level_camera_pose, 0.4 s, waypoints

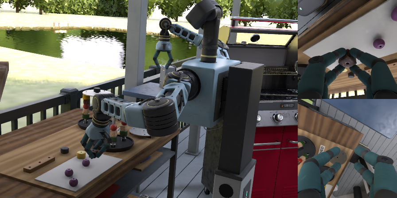R 92 300 1991, 0 100 0, 100 0 -2, 27, tips 19 -22 131, 19 22 131, -19 22 131, -19 -22 131. L -175 537 1316, -19 94 28, -84 0 -55, 6, tips 19 12 131, 19 -10 131, -19 -12 131, -19 12 131. Base. Camera 639, 1 24 97, 100 -6 0
R523575748500600500600500498027t500500500i500500500m500500500r500500500 L456634579481594528416500445006t500500500i500500500m500500500r500500500 B500500500

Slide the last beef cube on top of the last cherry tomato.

L461617602484594531411500455000t500496498i500505498m500506497r500495498
